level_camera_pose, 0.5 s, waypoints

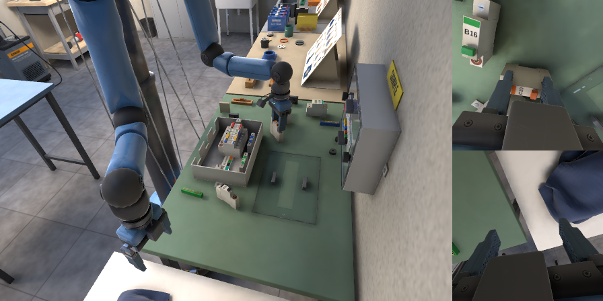R -230 606 339, 0 100 0, -45 0 -89, 94. L 154 674 885, 0 100 0, 32 0 -95, 45. Base. Camera 738, -6 67 74, 100 8 0
R442652335500600500455500411094 L539668471500600500532500405045 B500500500

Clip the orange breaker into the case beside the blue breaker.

L538662471499600500531500405032
